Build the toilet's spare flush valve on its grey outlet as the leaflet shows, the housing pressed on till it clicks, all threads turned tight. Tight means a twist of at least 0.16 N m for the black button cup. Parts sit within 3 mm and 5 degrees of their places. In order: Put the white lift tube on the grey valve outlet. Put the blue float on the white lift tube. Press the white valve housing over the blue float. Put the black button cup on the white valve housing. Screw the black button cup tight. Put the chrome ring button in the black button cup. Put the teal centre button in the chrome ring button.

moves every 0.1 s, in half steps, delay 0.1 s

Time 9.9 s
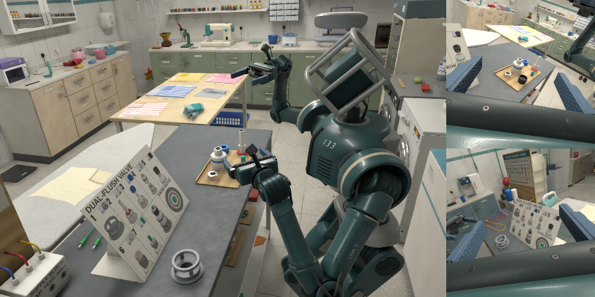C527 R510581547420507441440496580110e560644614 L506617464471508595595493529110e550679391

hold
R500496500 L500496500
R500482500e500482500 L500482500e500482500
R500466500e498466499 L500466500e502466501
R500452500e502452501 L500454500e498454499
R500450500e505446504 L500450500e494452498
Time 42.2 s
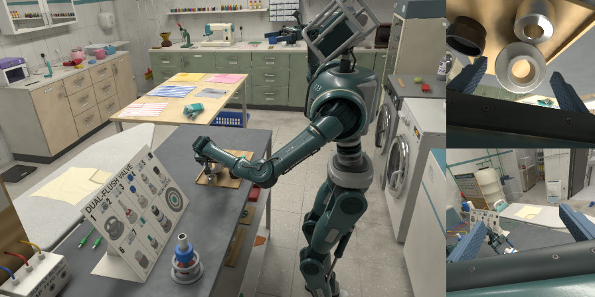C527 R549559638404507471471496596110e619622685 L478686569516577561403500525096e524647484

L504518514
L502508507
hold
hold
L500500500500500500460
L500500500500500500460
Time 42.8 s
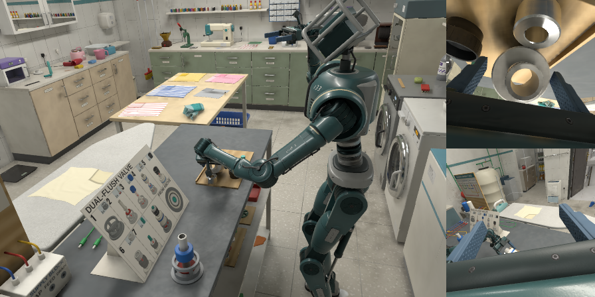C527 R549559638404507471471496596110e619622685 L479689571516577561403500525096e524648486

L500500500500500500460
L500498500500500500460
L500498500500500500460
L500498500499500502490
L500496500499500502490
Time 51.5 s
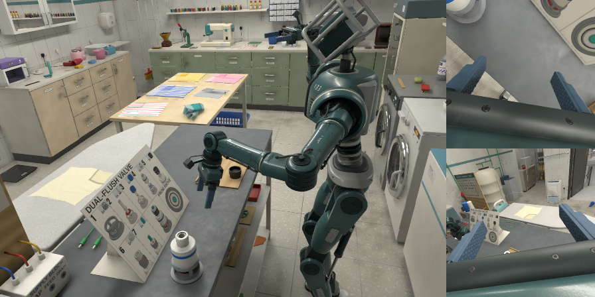C527 R549559638404507471471496596110e618622684 L473667481476597492472501596098e542617437

L534518610502518492500
L536520608503520490500
L537522607501520490500
L535522606501518490500
L534524608501518492500
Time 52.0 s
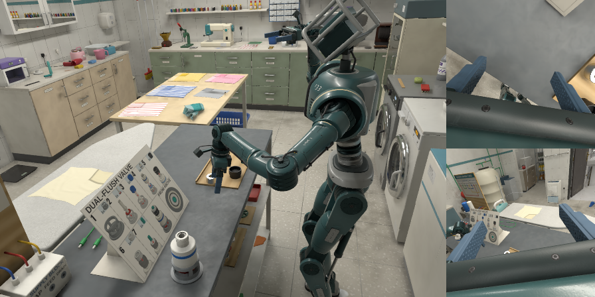C527 R549559638404507471471496596110e618622685 L482672510483599497489501599098e531624449

L535524606501518492482
L537526607501518492500
L536528604501518490500
L536528604501518490500
L536528604501518492500
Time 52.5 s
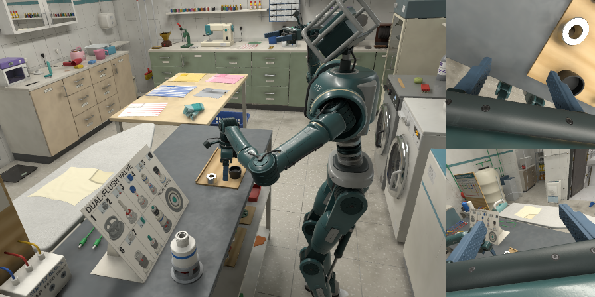C527 R549559638404507471471496596110e618622685 L492679538491600499506501600080e521632469

L535530600500518494500
L531530592500516494500
L525524571500512494500
L517516550499508496500
L509508524501504498500
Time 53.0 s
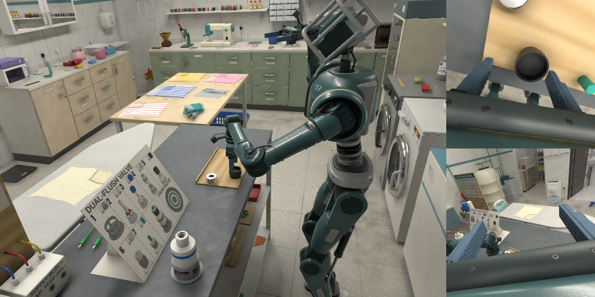C527 R549560638404507471471496596110e619622685 L501687563499600500521501598080e517638491

hold
L500500500
hold
L500504500
L500520500501502498500
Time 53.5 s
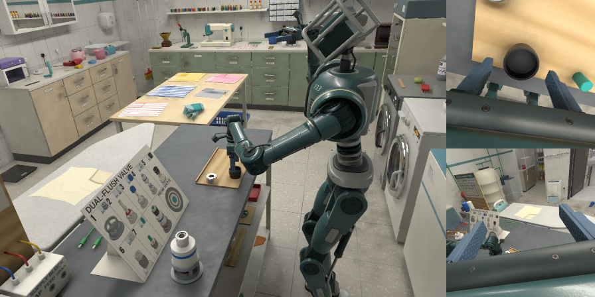C527 R549559638404507471471496596110e618622685 L502688566499600500522500597080e517638494

L499536502
L499542502
L499540502
L500524500
L500508500
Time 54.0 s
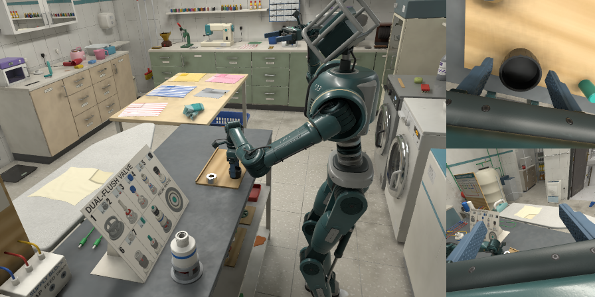C527 R549559638404507471471496596110e618622685 L502696566500600500523500597080e519641494

hold
hold
L500500500501500498460
L500500500501500498460
L500500500500500500460
L500500500500500500460
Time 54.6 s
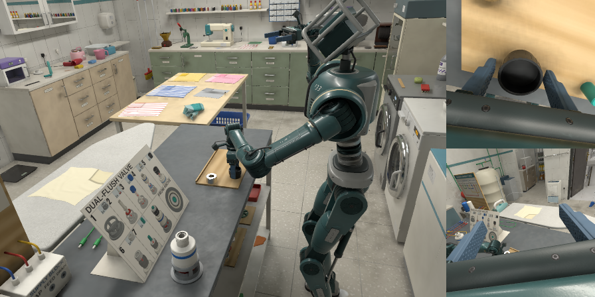C527 R549559638404507471471496596110e618622685 L502697566501600500523499597068e519642494

L500500500500500500460
L500500500500500500490
L499488496500498500490
L497470489500494500490
L487458468500478500500
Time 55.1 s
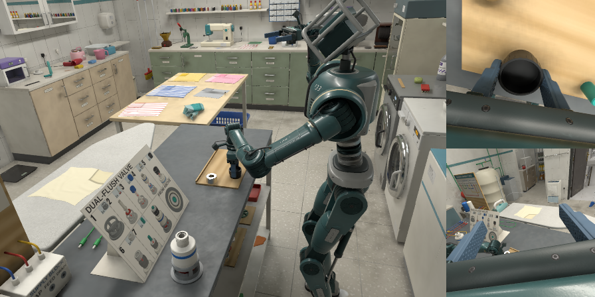C527 R549559638404507471471496596110e618622685 L502697566501600500523500597057e519642494

L478456438500458500500
L471460413500442500500
L471464402500436500500
L469464402500434500500
L466462403501434498500
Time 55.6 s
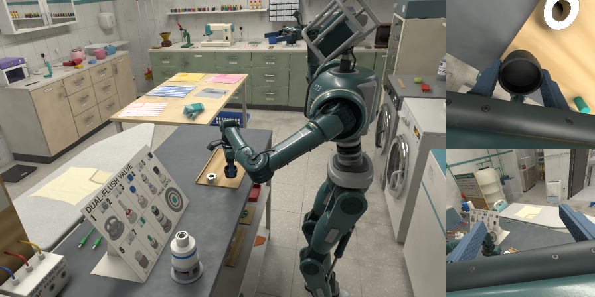C527 R549559638404507471471496596110e618622685 L496686549500600501483499598057e520638478

L466464403499434497500
L469464402498434499500
L469464402498434499500
L469462402500434500500
L467462401500434500500
